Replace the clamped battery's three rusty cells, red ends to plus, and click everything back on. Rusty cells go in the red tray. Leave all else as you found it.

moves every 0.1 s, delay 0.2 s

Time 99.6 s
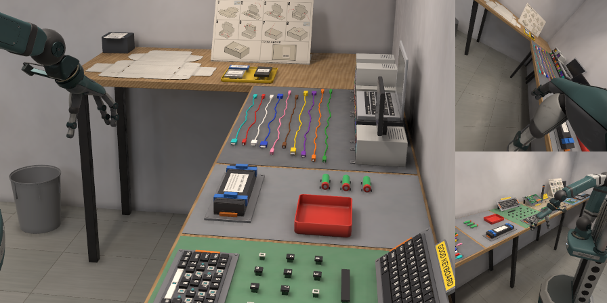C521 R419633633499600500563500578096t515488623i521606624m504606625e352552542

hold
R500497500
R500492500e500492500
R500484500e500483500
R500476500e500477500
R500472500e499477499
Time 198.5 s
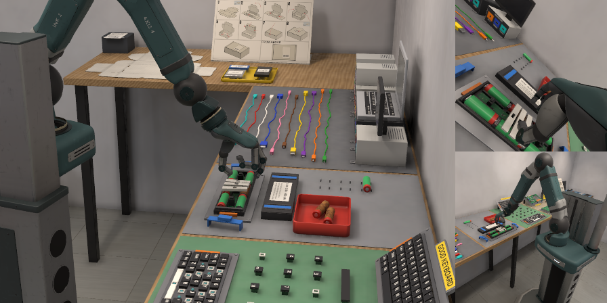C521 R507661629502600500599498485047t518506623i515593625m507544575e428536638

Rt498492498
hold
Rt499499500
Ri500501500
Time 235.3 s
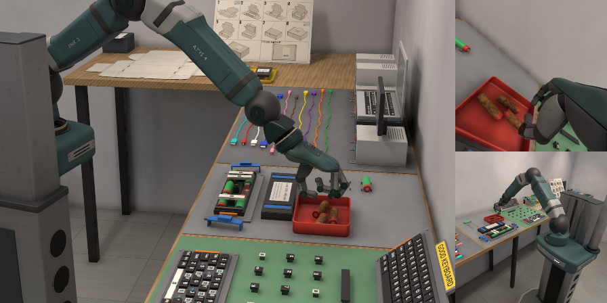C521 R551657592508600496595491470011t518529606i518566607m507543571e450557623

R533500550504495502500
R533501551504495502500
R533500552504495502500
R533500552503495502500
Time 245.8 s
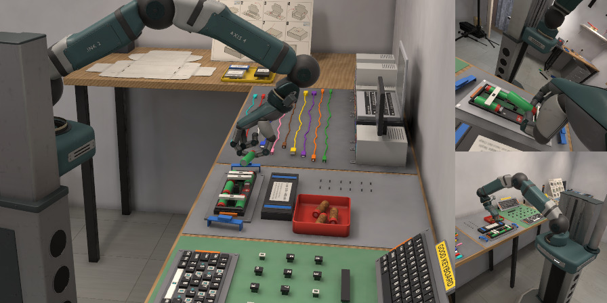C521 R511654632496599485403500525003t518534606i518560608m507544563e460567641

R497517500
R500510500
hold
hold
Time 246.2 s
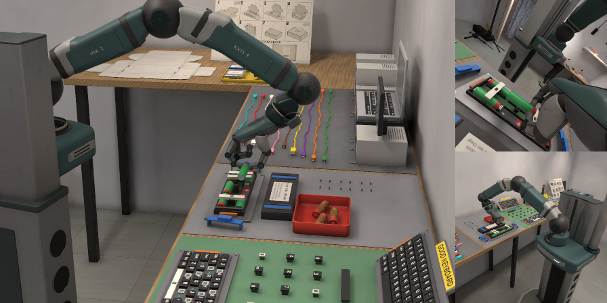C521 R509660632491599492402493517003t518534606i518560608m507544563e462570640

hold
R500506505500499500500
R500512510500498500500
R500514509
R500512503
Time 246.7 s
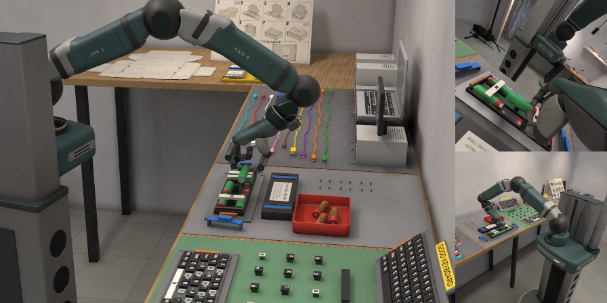C521 R509663634491599491402493516003t518534606i518560608m507544563e463572641

R500507500
Rt501520487i505478484m500501499
R500500500500500499500
R500500500
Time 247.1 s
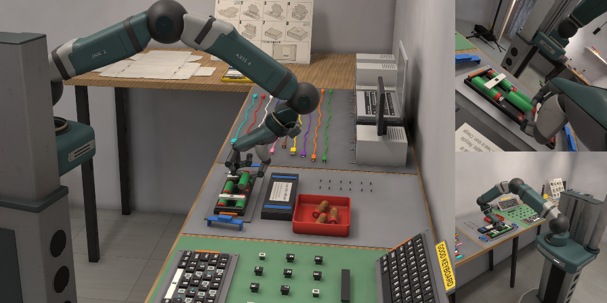C521 R509666635491599491402493516003t518534606i518560608m507544563e464574641

hold
hold
R500503500
R501506500
R501508500
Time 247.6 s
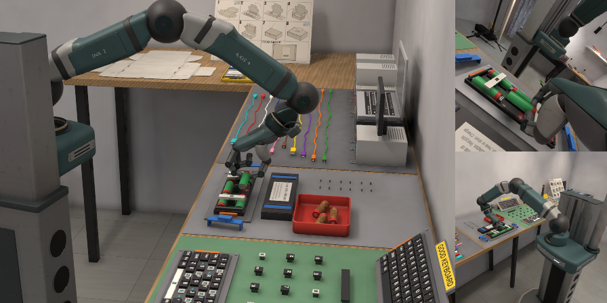C521 R509667635492599491401494516004t518534606i518560608m507545562e464573641

R501508500
R500506499
R499503498
R499501498
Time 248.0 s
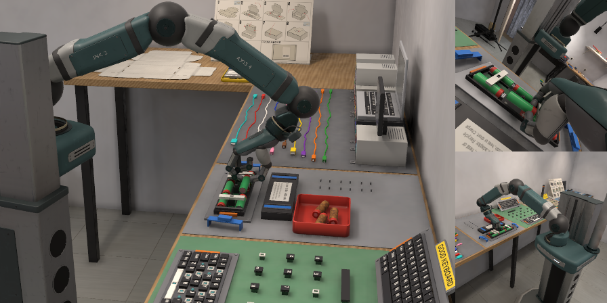C521 R509669635492599491401493516004t518534606i518560608m507545562e465575641

R499501498500501500500
R500503499
R500505500
R500506500500500500500
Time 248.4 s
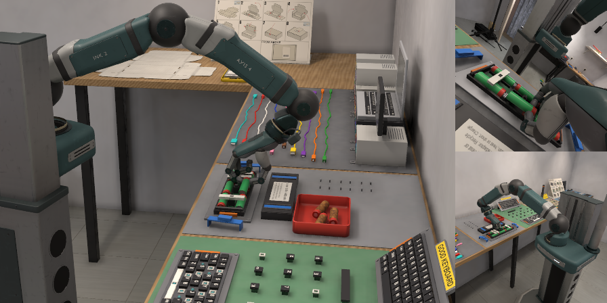C521 R509671634492599491402493516004t518534606i518560608m507545562e465576641

R499506501
hold
R499504500
hold
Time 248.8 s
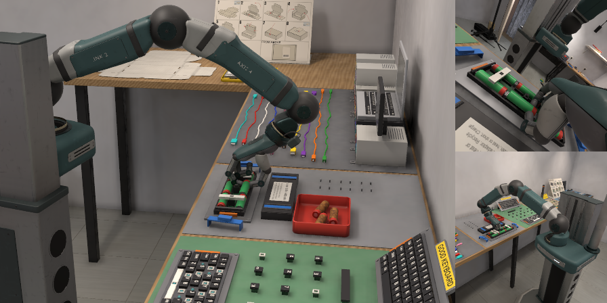C521 R509672634492599491402493517004t518534606i518560608m507545562e466577641

hold
R499502500t500511495i502487493
R499500500t501500500i500499500
R498493496t500498500i500502500
R497487493500502500500t500496501i500504500
R498488493t500496500
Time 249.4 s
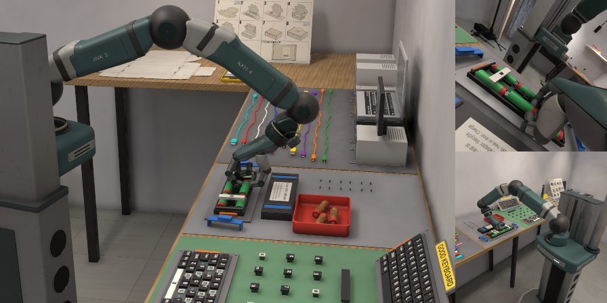C521 R509672634492599491402493516005t518533606i518561608m507545562e465576641

Rt500498500i500503500m500499502
R500500500m500498506
Rm500498507
Rt499505500i500495500m499499510
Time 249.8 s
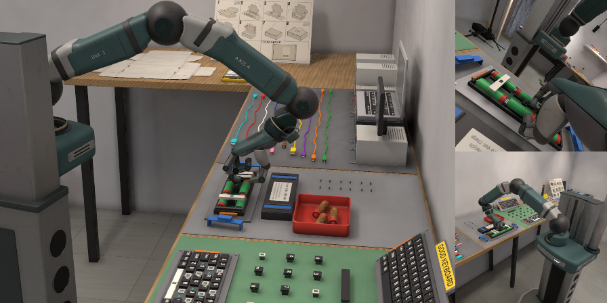C521 R508668632492599491402493518010t518529606i518564608m507545563e465574640

hold
Ri500495500
Rt500502500i501494500
Ri501494500
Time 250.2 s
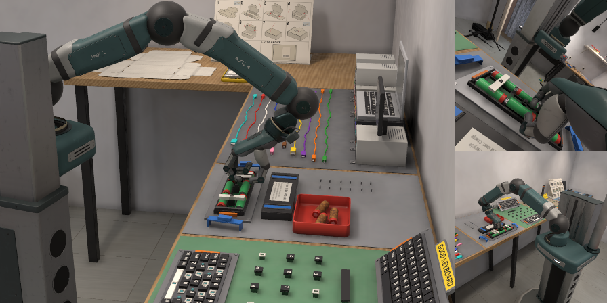C521 R508669632491599491402493518004t517533606i518561608m506543574e465574640

Rt501501500i501494500
Rt500502500i500494499
Rt500503500i500496499
Rt500504500
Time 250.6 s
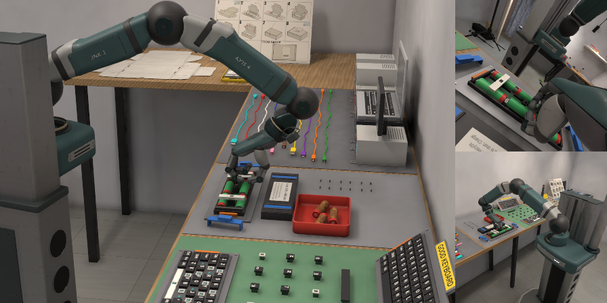C521 R508669632491599491402493518000t518535606i519554609m506543574e465574640

hold
Rt500504500
R500505500t500504500
R500510500t500504500
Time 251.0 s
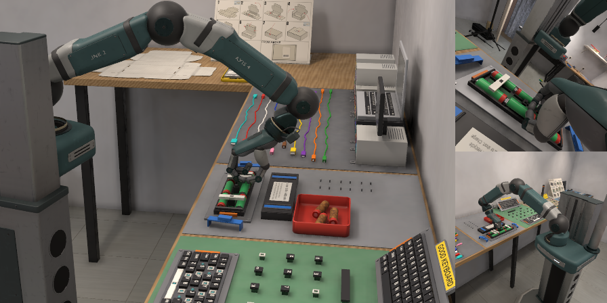C521 R508668632492599491402493518000t518538607i519552608m506543574e465574640

R499514500t501502498i501496498
R499517500t502512492i503486491m500500498
R499518500t504522484i505479484m500500497
R499520500t505527481i506476481
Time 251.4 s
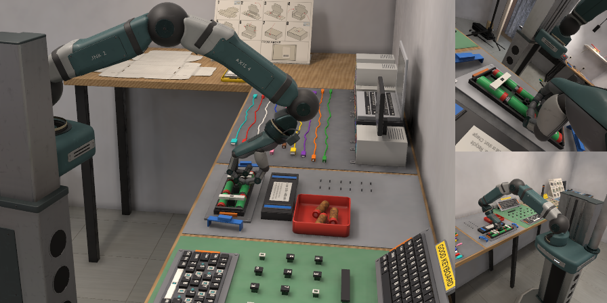C521 R509670632492599491402493518000t517541605i519552607m506543574e465575640

R499520500t505526482m500500497
Rt505526483i506476483m500500497
Rt500499504i500500504m500500503
hold
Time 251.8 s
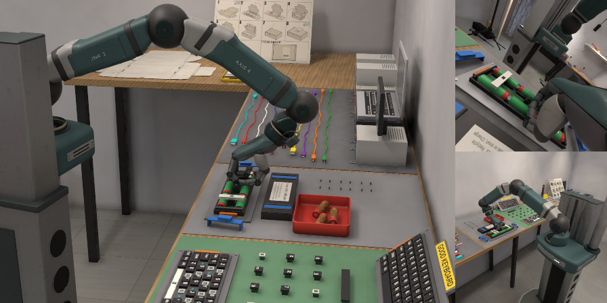C521 R509671632492599491402494518000t518540603i520551604m506543571e465576639

hold
R499509501t500493504i498509504
R499500501t500491505
R499493501t500490505
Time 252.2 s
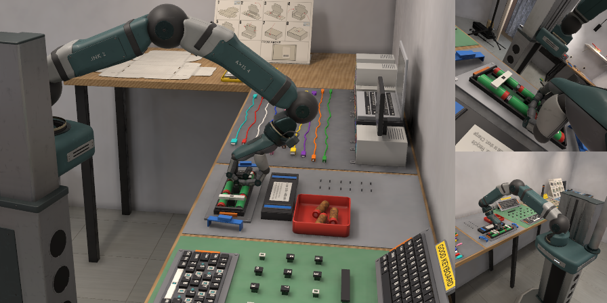C521 R509671632492599491402494518000t518540602i520551604m506543574e465576639

R499487500t500491505i499507502
R500489500t500498502i500502501
Rt500502499i500501500
hold
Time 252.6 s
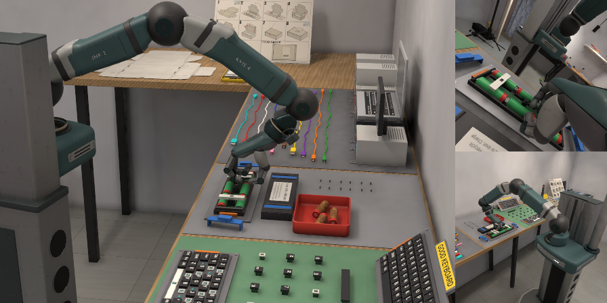C521 R508669632492599491402493518006t518531607i518560608m506543574e464574640

hold
R499500494500501500500t500505499i500495500
R498501488500503500500t500505500
R497502484500504500500i500495500
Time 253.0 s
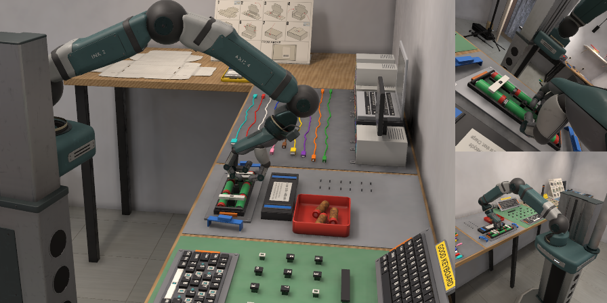C521 R508667632492599491402493518005t518533606i518561608m506543574e464574640

R497504486500503500500i501495500
R499507492500502500500i501495500
R500511497t500501500i501495500
R500513500t500502500
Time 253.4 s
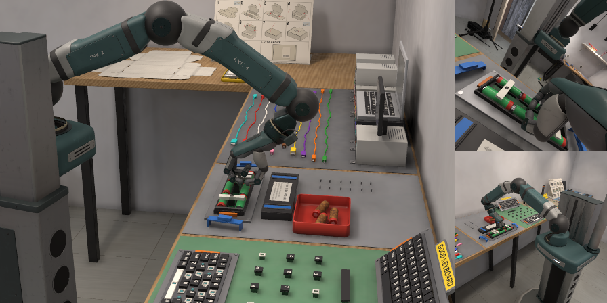C521 R507668627491599492403493522000t518537606i519556608m506543574e464574636

R500514500t500503500
R500517500
R500519500
Rt500500503
